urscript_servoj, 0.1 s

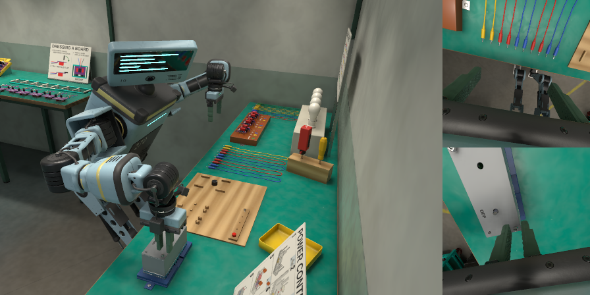R joints 137 73 -99 78 93 -98 -85, 497 -567 112, 0 0 -100, 100 0 0, 18. L joints 142 51 -79 126 118 -104 80, 364 208 211, 1 1 -100, 0 -100 -1, 110. Torso joints 367. Base. Camera 828 -1160 732, -27 86 -43, 95 31 4
servoj([2.3908, 1.2781, -1.7250, 1.3621, 1.6273, -1.7152, -1.4872]) # right
rq_move(214) # right
servoj([2.4768, 0.8932, -1.3829, 2.2029, 2.0552, -1.8097, 1.3917]) # left
rq_move(0) # left
set_torso([0.367])
set_base([0.000, 0.000, 0.0000])

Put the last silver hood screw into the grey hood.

servoj([2.3719, 1.2274, -1.7014, 1.4136, 1.6425, -1.7161, -1.3841]) # right
set_base([0.000, 0.000, 0.0002])
